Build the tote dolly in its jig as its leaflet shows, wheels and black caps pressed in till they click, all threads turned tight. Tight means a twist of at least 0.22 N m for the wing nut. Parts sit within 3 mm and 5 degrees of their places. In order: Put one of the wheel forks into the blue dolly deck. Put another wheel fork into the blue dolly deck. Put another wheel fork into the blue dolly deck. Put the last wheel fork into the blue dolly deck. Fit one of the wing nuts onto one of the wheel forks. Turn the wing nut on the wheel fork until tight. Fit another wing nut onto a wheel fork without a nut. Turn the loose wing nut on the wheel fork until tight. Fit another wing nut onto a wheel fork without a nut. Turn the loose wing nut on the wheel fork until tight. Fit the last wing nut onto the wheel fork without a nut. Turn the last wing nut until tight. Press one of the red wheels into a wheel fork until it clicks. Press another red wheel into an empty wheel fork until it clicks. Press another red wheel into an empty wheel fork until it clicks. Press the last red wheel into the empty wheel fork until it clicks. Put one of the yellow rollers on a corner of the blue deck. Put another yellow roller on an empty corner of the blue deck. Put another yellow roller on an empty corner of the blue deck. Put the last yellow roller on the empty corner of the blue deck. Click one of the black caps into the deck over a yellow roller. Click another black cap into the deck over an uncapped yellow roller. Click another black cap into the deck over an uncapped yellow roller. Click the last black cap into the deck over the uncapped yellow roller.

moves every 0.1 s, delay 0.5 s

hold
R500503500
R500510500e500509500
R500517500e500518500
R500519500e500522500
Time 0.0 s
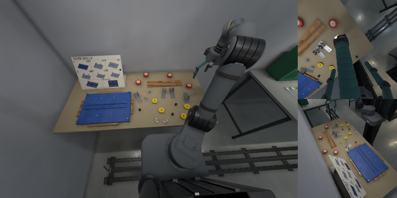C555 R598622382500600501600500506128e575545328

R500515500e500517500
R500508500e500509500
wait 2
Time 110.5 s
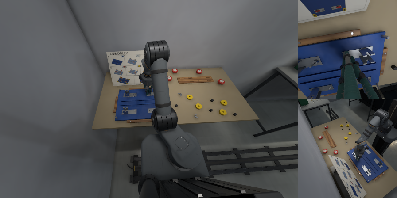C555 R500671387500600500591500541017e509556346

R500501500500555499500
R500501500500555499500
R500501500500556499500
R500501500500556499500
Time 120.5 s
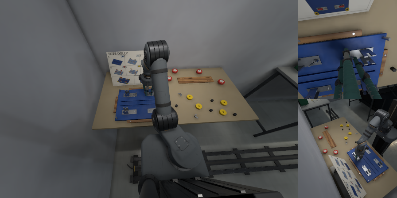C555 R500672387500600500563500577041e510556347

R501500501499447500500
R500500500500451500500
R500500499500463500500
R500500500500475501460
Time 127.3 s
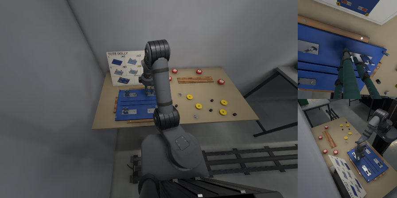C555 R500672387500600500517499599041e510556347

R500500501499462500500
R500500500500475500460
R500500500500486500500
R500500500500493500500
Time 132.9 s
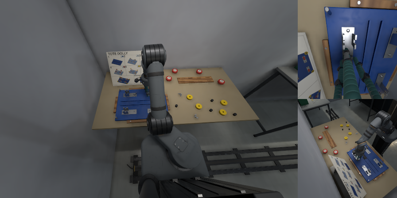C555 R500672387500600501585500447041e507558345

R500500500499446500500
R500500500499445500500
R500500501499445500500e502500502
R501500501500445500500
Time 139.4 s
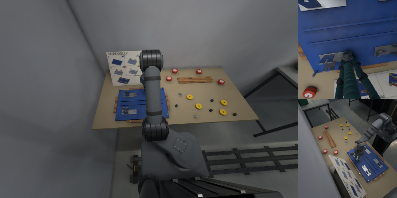C555 R500673387500600500422500438029e504562342

R500481501
R500494501
hold
hold
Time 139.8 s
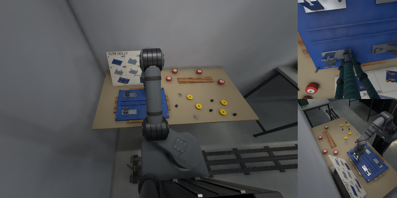C555 R500663387500600500422500438029e505557338

B500498500
B500492500
B500480500
B500465500
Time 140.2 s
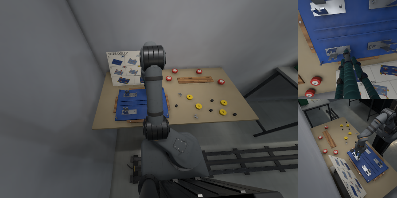C555 R500657387500600500422500438029e505555336

B500453501
B500445501
B500441501
B500441501
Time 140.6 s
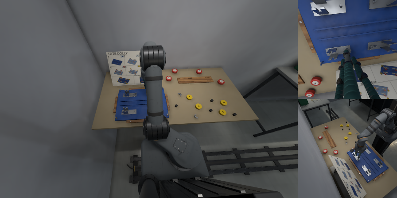C555 R500658387500600500422500438029e507555336

B499445500
B499453500
B500464500
B500478501
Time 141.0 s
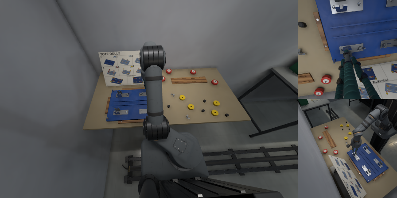C555 R500658388500600500422500438029e505556336

hold
hold
hold
hold
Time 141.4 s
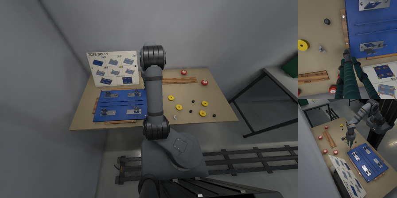C555 R500657388500600500422500438029e504556336

R502500500
hold
hold
hold
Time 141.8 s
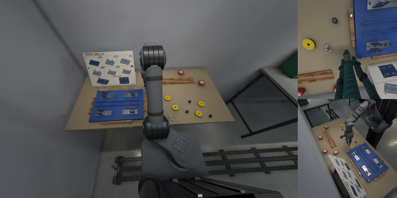C555 R500657388500600500422500438029e505555336

hold
R510506497500496500524
R521513495500492500500
R531518493500490500500
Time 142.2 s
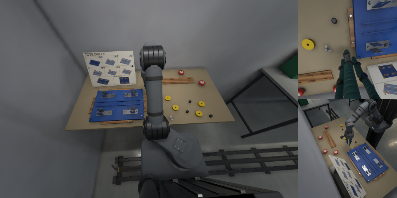C555 R500658387500600500422500438029e505555336

R535520491500488500500
R533518491500489500500
R526514494500489500500
R514508497500480500500
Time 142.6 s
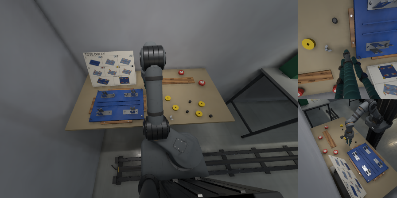C555 R503659387500600500425500434032e507555337

R504502499499469500500
R499500499499460500500
R500500500500454500500
R500500500500452500500
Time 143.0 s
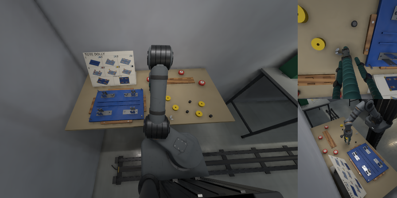C555 R517667383500600500436500423053e514556338

R500499500500451500500
R500500500500451501500
R500500500499452501500
R501500500499451500500
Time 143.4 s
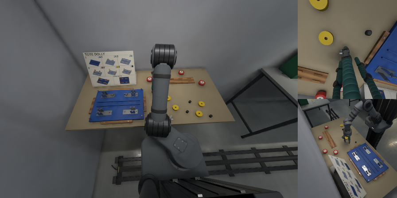C555 R519669383500600500482500402053e516555340

R500500501500451500500
R500500500500451501500
R500500499500452501500
R500500500500452500500
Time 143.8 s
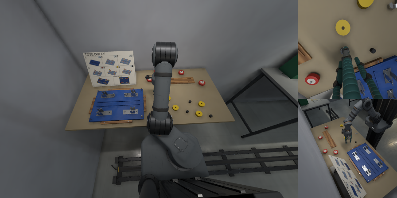C555 R519669383500600500561500420053e517554341

R500500500499452500500
R500500501499458500500
R500500500500467500500
R500500500500481501500
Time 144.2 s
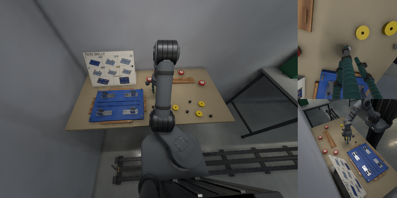C555 R519669383500600500596500474053e519553342

hold
R500500500500499500500
hold
hold
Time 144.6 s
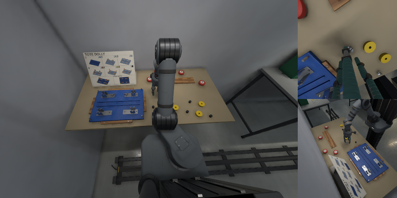C555 R519669383501600500592500539053e520552342

hold
hold
R499500500
hold
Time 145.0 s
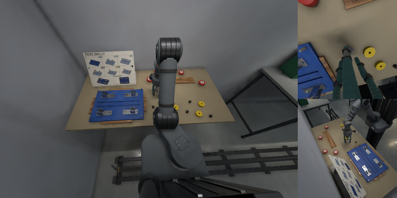C555 R519669383500600500587500549053e520552343

hold
hold
R500511500500501500500
R501521499
R501521499
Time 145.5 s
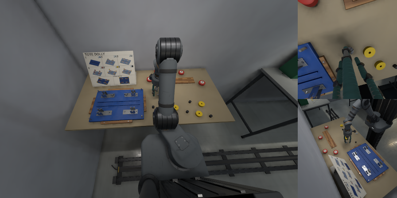C555 R519669383500600500587500549053e520552343

R500515500
R500509500e498507504
R500504500500500500500e498505502
Re499502500
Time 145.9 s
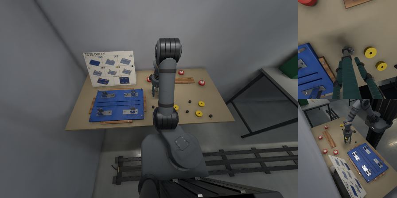C555 R519673383500600500588500548053e520554346

R500500500
hold
R500500500500500500488
hold
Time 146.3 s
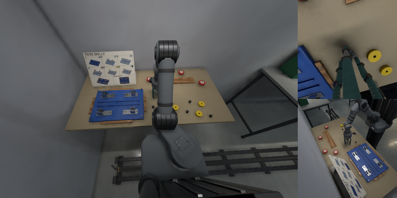C555 R519678383500600500588500548053e520557348

hold
hold
hold
hold
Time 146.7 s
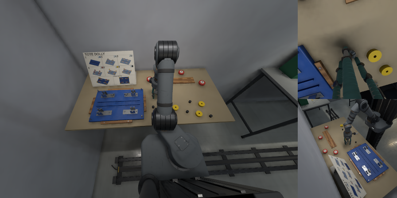C555 R519678383500600500588500548051e519557348

R501495500498500504500
R501491500495500509500
R502491501493500513500
R501495501491500515500
R500497501491500517500
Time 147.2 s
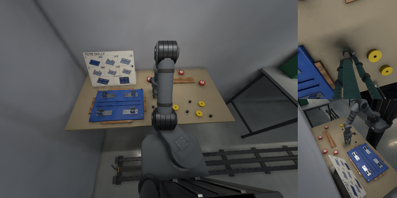C555 R519678382500600499588501548043e519557348

R501497501491500518500
R502497501491501518500
R502498501491501517500
R501499501491500517500
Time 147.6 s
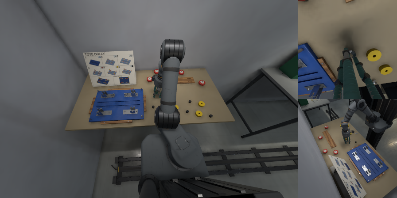C555 R519674383484598490586519547043e529558352

R501499500491500517500
R502498500491501517500
R502498501492501516500
R502499501492500516500
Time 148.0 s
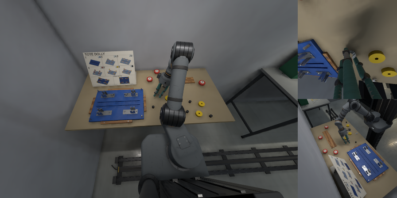C555 R520673383457587476576549542043e542565360

R502500501491500517500
R502500501491501517500
R502500501492501516500
R501500501493501513500
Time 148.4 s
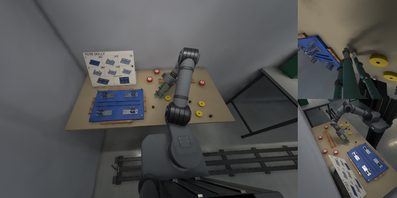C555 R521672384440572466564569535043e555577368

R501500501494501510500
R500502500497501506500
R500504500
R501504500
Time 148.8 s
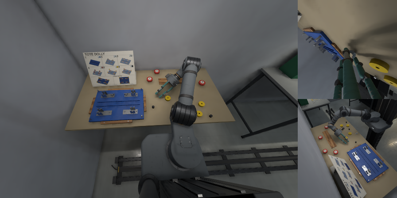C555 R522672384425551458544586524043e565595373

R503504501500500500500
R503505502
R503505502
R502504501
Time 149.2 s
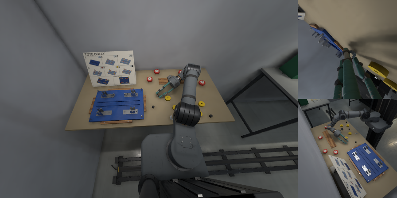C555 R522673384420540456535591519043e569604374

R502503501
R501503500
hold
hold
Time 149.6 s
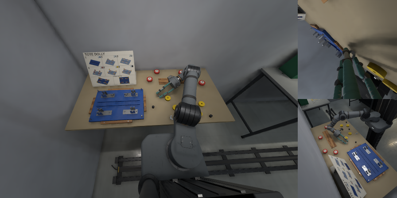C555 R523673385419540456535592519043e570607374

R501502500500500499510
hold
hold
hold
R499500500502500498500
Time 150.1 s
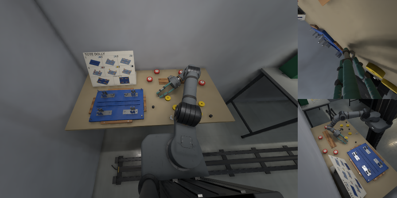C555 R523674385419540456535592519043e570607374

R499500500504500494500
R500500500506500489500
R500500500507500486500
R500500500508499484500
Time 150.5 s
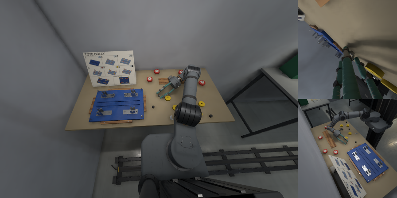C555 R524674385420540456536592519053e570607374

R499500500509499483500
R499500500509499483500
R500500499509499483500
R500500500509499484500
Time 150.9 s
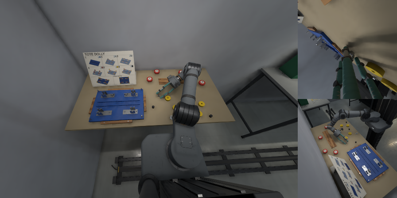C555 R524674385426555460548584526053e566594373

R500501500509499484500
R500501500508499483500
R500501500508500483500
R500501501509500483500
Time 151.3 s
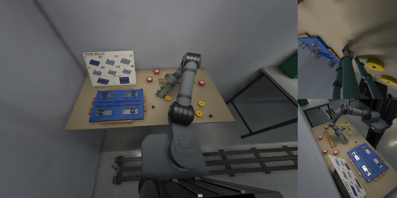C555 R523675385440574468565568535053e555577368

R500501501509499483500
R501502500508499483500
R501502500508500484500
R500501501508500485500
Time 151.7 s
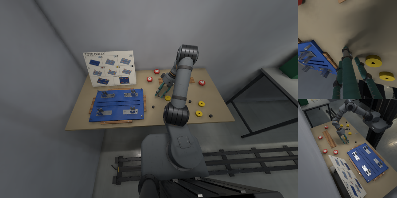C555 R523675385461589479579545543053e543565360

R500501501507499487500
R500501500504499491500
hold
R500501500500500499500
